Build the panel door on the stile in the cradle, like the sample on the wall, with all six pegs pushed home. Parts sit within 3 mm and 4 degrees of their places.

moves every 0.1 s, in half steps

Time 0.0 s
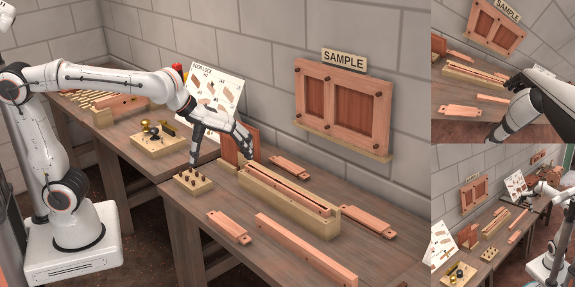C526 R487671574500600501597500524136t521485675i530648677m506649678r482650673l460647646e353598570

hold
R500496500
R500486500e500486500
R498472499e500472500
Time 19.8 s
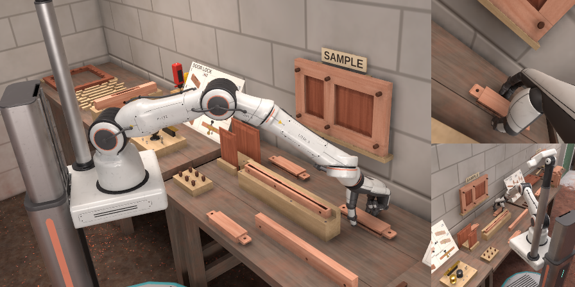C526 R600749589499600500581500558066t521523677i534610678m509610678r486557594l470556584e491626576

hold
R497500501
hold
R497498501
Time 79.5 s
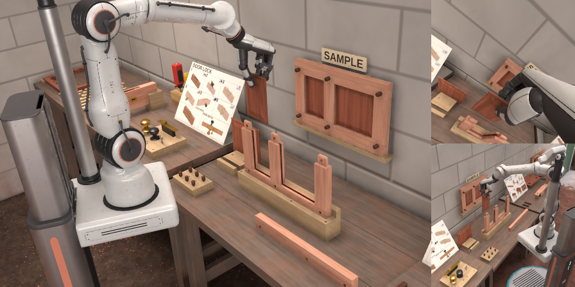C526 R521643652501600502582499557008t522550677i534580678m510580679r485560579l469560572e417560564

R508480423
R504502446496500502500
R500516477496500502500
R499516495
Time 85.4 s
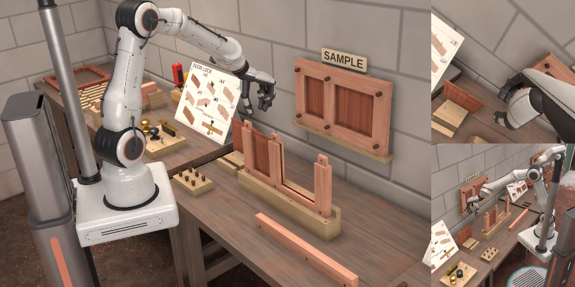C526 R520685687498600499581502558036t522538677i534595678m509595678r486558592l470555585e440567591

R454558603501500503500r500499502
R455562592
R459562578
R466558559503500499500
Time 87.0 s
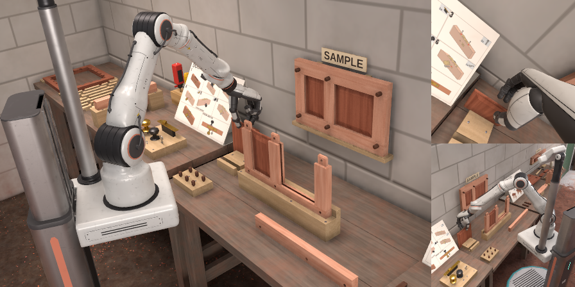C526 R509710710497600499581503558036t522538677i534595678m509595678r486557594l470555585e446581614

R499532497
R499532497
R499528497
R499522497
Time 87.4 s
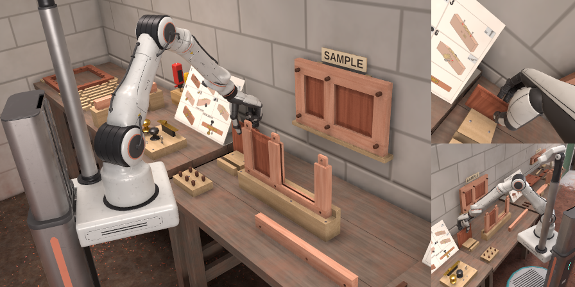C526 R509716710497600499581503558036t522538677i534595678m509595678r486557594l470555585e447584617

R498512496
hold
R498496499
hold
Rt500504500i500497500m500497500
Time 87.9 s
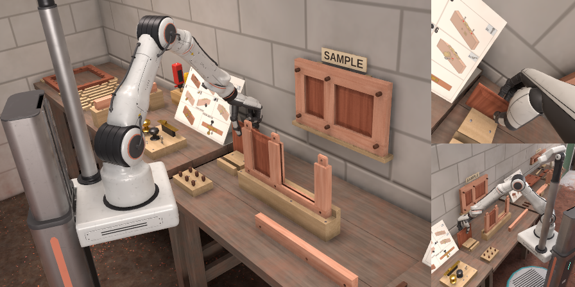C526 R509718710497600499581503558036t522538677i534595678m509595678r486557594l470555585e448585618

Rt500506500i500495500m500495500
Rt500506500i500495500m500495500
Rt499505500i500495500m500495500
Rt499505500i500495500m500495500
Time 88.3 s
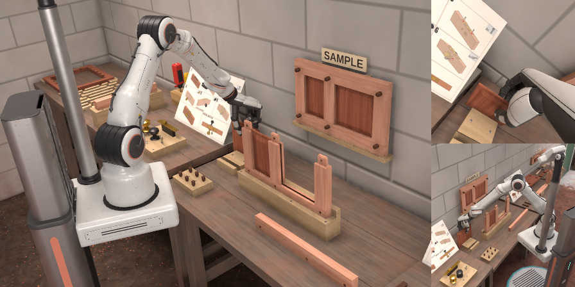C526 R509718710497600499581503558024t522544677i534589678m509590678r486557594l470555585e448585618

Rt500505500i500495500m500495500
Rt500506500i500494500m500495500
Rt500506500i500494500m500495500
Rt500506500i500494500m500495500
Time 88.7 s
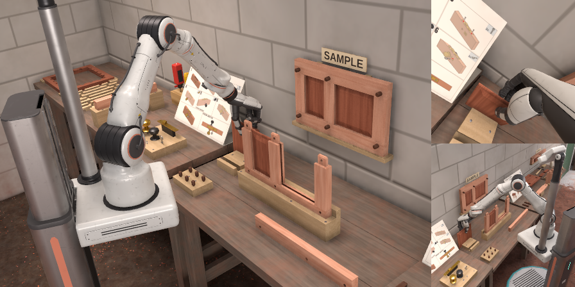C526 R509718710497600499581503558013t521549677i534584678m509584678r486557594l470555585e448585618

Rt500503499i499498499m500499499
Rt501514495i498494497m500495497r500500498l500501498
Rt502525491i497489496m500490495r500500496l501500496
Rt503531487i497485494m499486493r500500496l501501496
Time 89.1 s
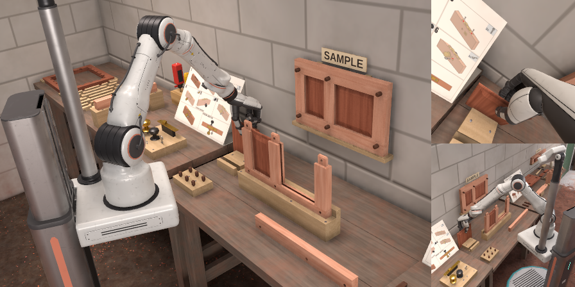C526 R509718710497600499581503558010t521552677i534583678m509583678r486557592l470556583e448585618

R499490497t503530488r500500496l501501496
R498480499i497484494r500500496l501501496
R500460500r500500496
R501442498r500501496l500501497
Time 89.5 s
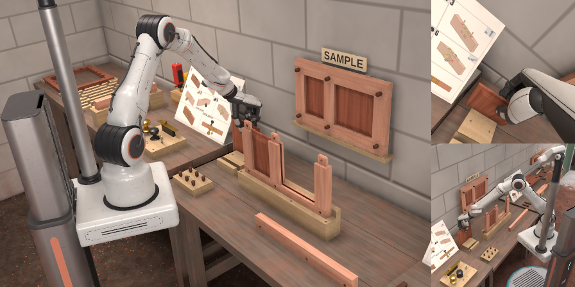C526 R509716710497600499581503558009t521552676i533582678m508583677r486557587l470556578e447583616

R506422485498502499500r500501496l500501497
R512406468
R522402443497500501500r499501497l500501497
R531406423495500501500
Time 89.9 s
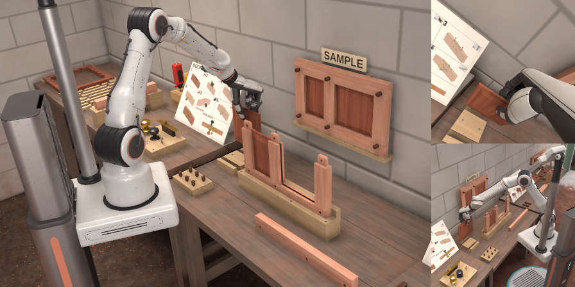C526 R512696704498600498582503557009t521552676i533582678m508583677r486558582l470558575e443575606

R537412408r499502498l500501498
R538414404495500501500
R541418399
R541422399496502502500r500502498l500501499
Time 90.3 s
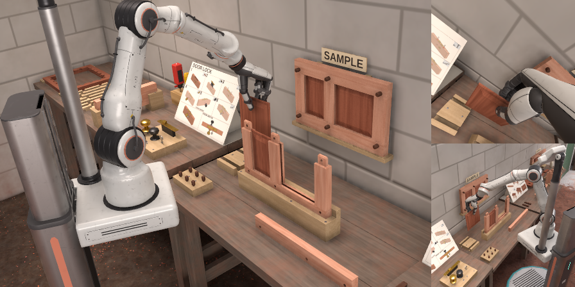C526 R520678684498600496582504557009t521552676i533582678m508583677r486559581l469559573e439567591

R543426395
R544426394496500500500
R543430391497500498500
R542432393
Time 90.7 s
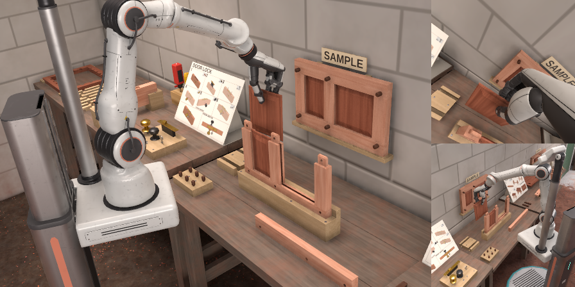C526 R528665665498600495582505557009t521552676i533582678m508583677r486561579l469560572e433562578

R543436391
R542438393500500500500
R542442393
R540444392501500498500
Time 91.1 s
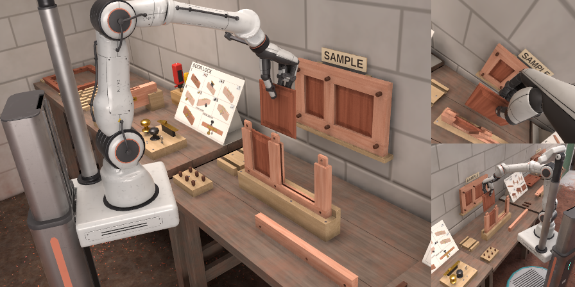C526 R538652642498600496582504557009t521552676i533582678m508583677r486561579l469560572e427561570

R538450392503500499500
R532456394503500499500
R528464396503500499500
R524474400
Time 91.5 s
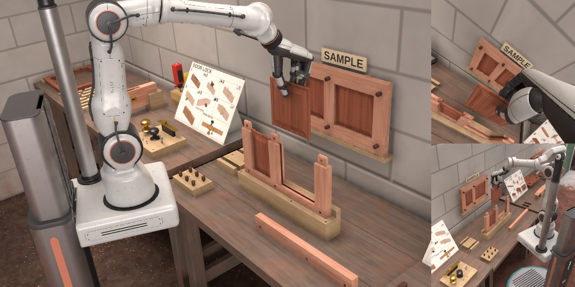C526 R546642620499600499582501557009t521552676i533582678m508583677r486561579l469560572e424560566

R518492413500500500500
R511508434500500500500
R505518464500500500500
R502516489
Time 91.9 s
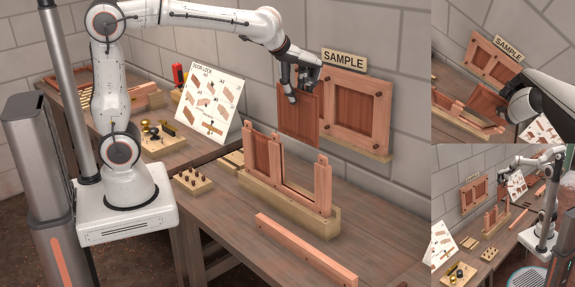C526 R550642603499600501582500558009t521552676i533582678m508583677r486561579l469560572e425560565

R497510501
R497502501
hold
hold
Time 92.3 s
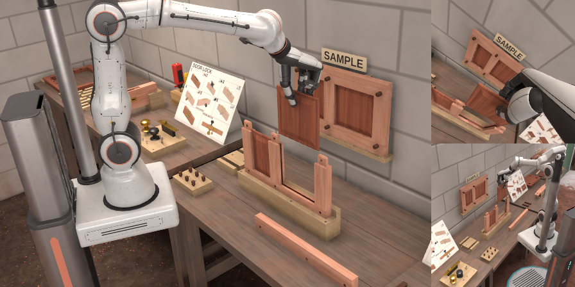C526 R550644603499600501582500558009t521552676i533582678m508583677r486561579l469560572e425560565

hold
hold
hold
R496498500
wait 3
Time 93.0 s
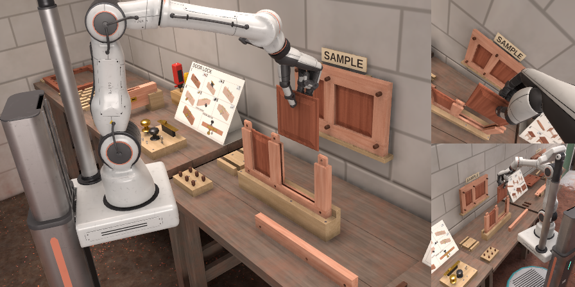C526 R550644603499600500582500558009t521552676i533582678m508583677r486561579l469560572e425560565

R498498499501500498500
R497502498502500497500
R498502496
R498502496
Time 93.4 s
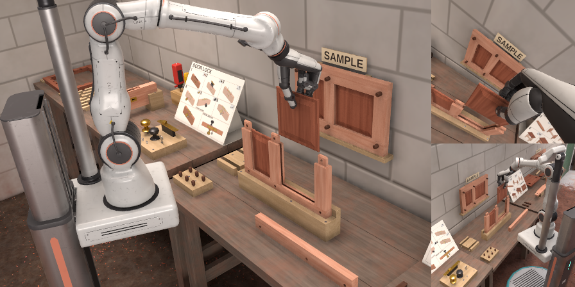C526 R550645603501600501582499558009t521552676i533582678m508583677r486561579l469560572e424560565

R497508498503502499500
R497516498
R498522499
R498526499
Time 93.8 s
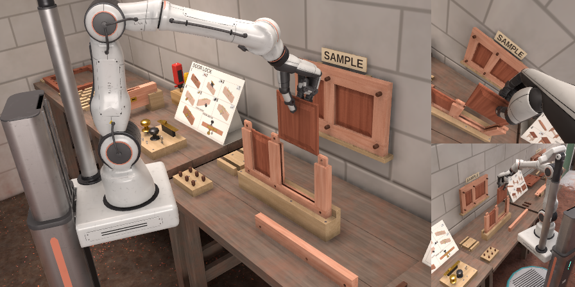C526 R549649603501600502582498557009t521552676i533582678m508583677r486561579l469560572e424560565

R498526499
R498520499
R498516499
R497512498
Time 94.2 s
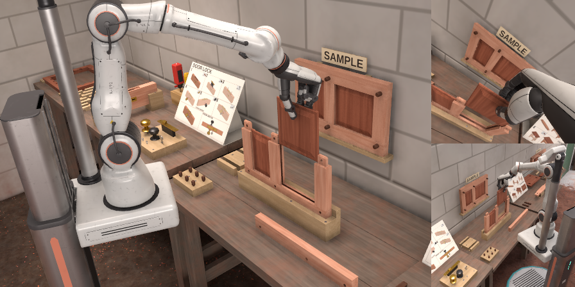C526 R549655603501600502582498557009t521552676i533582678m508583677r486561579l469560572e426560565

R498508499
R499506497
R499504497
hold
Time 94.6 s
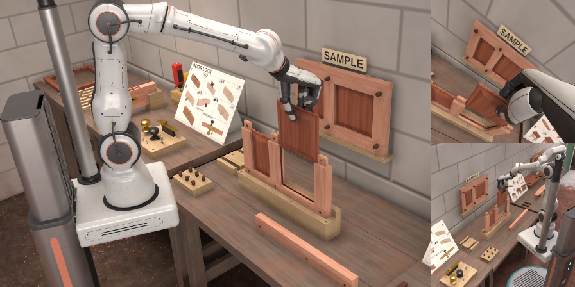C526 R549656603501600502582498557009t521552676i533582678m508583677r486561579l469560572e427560565

hold
hold
R498506499
R498520499
R498544499
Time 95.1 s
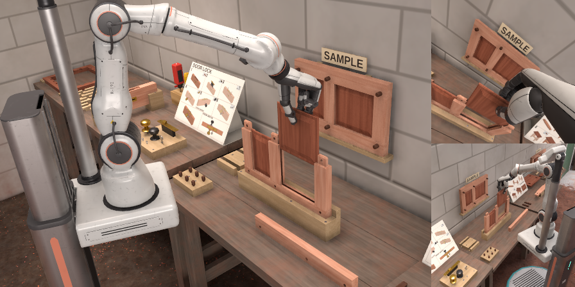C526 R549659603501600502582498557009t521552676i533582678m508583677r486561579l469560572e428561565

R498566499
R498586499
R498594499
R497594498
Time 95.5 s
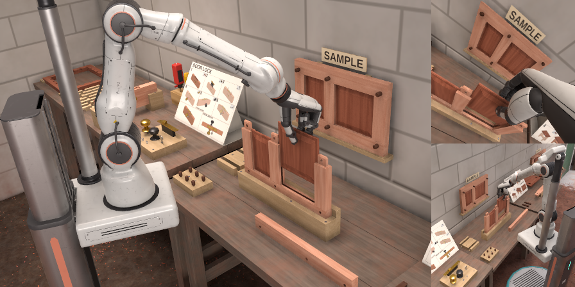C526 R549679603500600502582498557009t521552676i533582678m508583677r486561579l469560572e435562566

R497584498
R497568498
R497552498
R499532497
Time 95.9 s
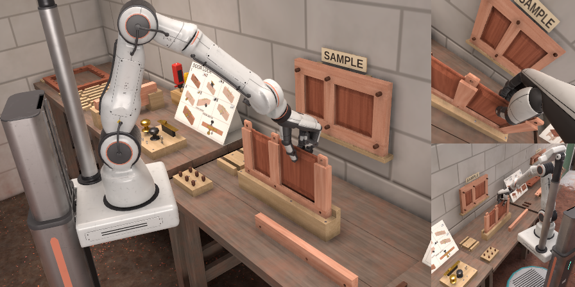C526 R549693603501600502582498557009t521552676i533582678m508583677r486561579l469560572e444564567

R499520497
R498512499
R497506501
hold
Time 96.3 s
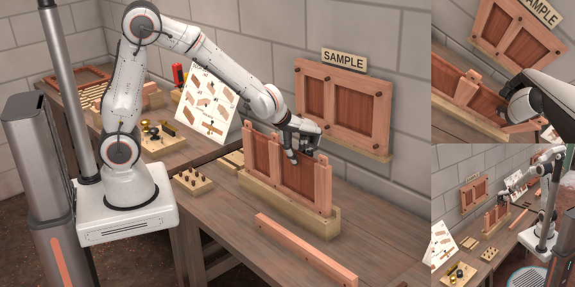C526 R549696603501600502582498557009t521552676i533582678m508583677r486561579l469560572e446565568

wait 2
R498500499t503522493i498488496m500489496
Rt501507498i499496499m500496499
R498498499t500499500i500501500m500501500
R497496498t500499500i500501500
R498490499t500499500i500502500m500502500
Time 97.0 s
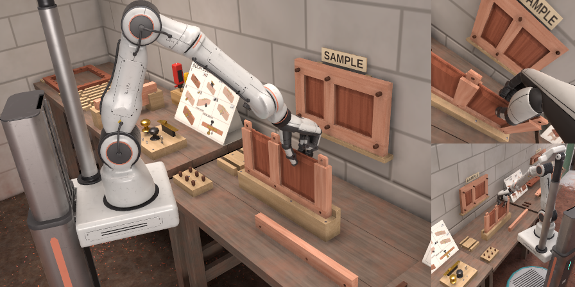C526 R549696603501600502582498557013t521550677i534584678m509584678r486561579l469560572e446565568

R498478499t500499500i500502500m500502500
R498454499t500494500i500506500m500506500r500499502l500499502
R498436499t500488500i500510500m500511500
R494432494496502500500t501484500i500514500m500515500r500497509l501497507
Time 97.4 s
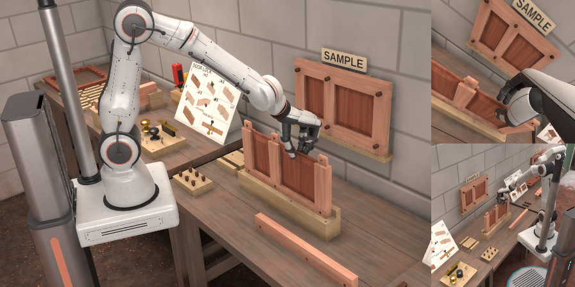C526 R549689603501600502582498557020t521546677i534588678m509588678r486560580l468559573e441563567

R488438488494504499500i500511500m500511500r500498506l502496506
R480454483490506497500l501498507
R474474478488508497500m500501500r500500503l501499505
R471490474486510496500l500501504
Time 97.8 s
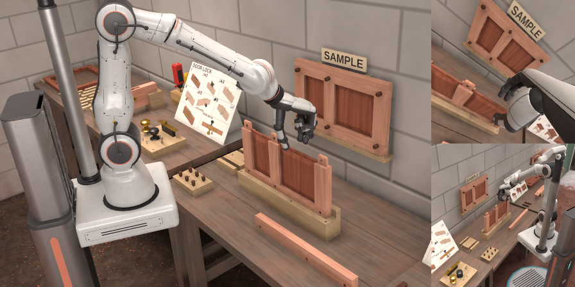C526 R546678599503600496585499553047t522532677i534601678m509601678r486558588l469556581e430561566

R472500472486510496500r500500503l501500503
R472508472487510495500r500500503
R473514470487508495500r500500503
R476522470487508495500r500500503
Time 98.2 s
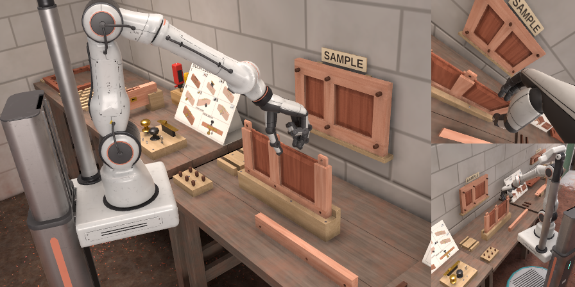C526 R540679593507599486589501546047t522532677i534601678m509601678r486558592l470555584e422560565

R480528467489506496500r500499502
R481532466491506495500
R484536465493504496500
R485540466495504497500
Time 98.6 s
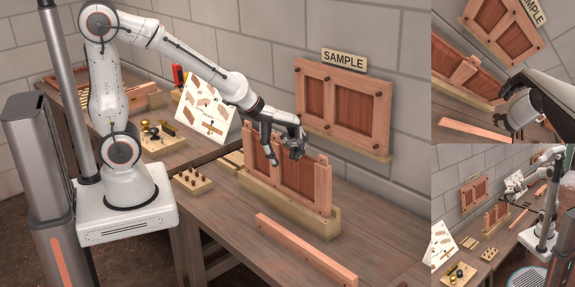C526 R536686586510597479591500542047t522532677i534601678m509601678r486557594l470555584e420560565

R488542465494502499500
R491544464
R495542465
R499540467
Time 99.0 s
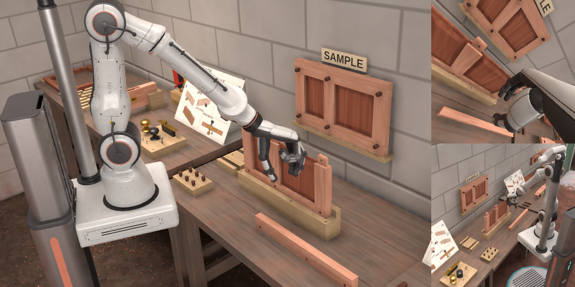C526 R534695578510597477591501542047t522532677i534601678m509601678r486557594l470555584e425560565

R501536470502498501500
R503534471502498504500
R508536467504496505500e545506494
R512540463506494506500e542520488
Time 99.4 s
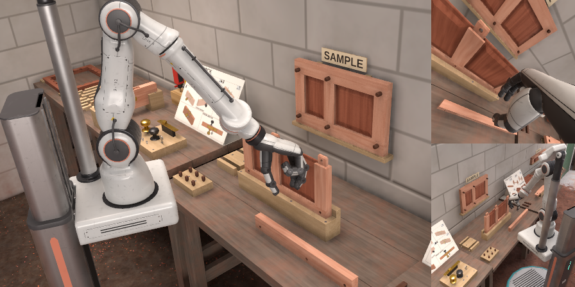C526 R535704573509597478590501543047t522532677i534601678m509601678r486557594l470555584e435560565

R511548458507492509500
R517548452510490511500
R517556452511490513500
R520554454511490513500
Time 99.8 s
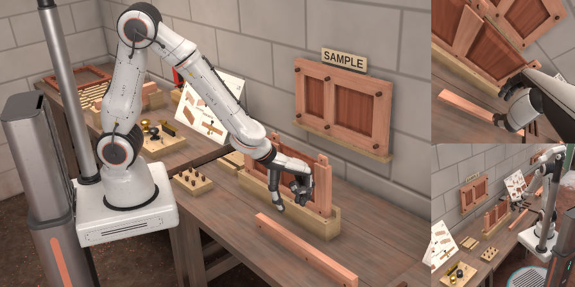C526 R538715564503599485587505549047t522532677i534601678m509601678r486557594l470555584e448566560

R525554454511490513500
R523560453511488513500
R520564458509490512500
R514558469507492509500
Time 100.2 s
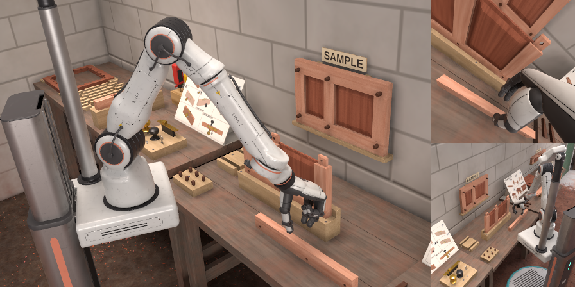C526 R543728555493599493582510557047t522532677i534601678m509601678r486557594l470555584e466576551

R507540483505496503500
R500522496
R497506501
R497500501
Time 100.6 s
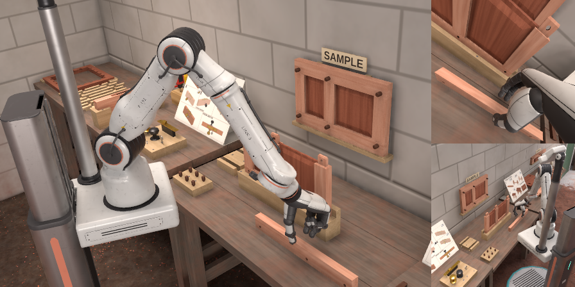C526 R544735553491599495581510558047t522532677i534601678m509601678r486557594l470555584e471580548

hold
hold
R499504502
R499510502
